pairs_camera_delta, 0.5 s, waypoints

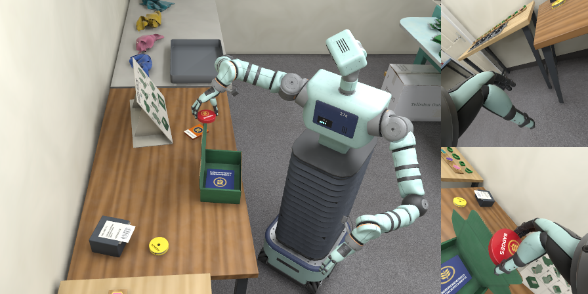R -58 -129 1603, -4 81 59, -97 11 -21, 69, tips 13 -3 105, 18 79 105, 4 78 105. L 394 421 1466, -19 64 74, 72 -43 55, 75, tips 13 4 105, 18 -83 105, 3 -83 105. Base. Camera 1292, 4 -76 -65

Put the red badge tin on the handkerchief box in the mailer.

R: position x=+63 y=+83 z=+40 rotation rx=-0.3 ry=+5.0 rz=+3.6 grip=-15 thumb thumb_x=+1 thumb_y=+14 thumb_z=+2 index index_x=-1 index_y=-11 index_z=+0 middle middle_x=+0 middle_y=-3 middle_z=+0 | L: position x=+0 y=+0 z=+0 grip=-1 thumb thumb_x=+0 thumb_y=+0 thumb_z=+0 index index_x=+0 index_y=+0 index_z=+0 middle middle_x=+0 middle_y=+0 middle_z=+0 | base forward=+0 left=+0 turn_left=+0.0
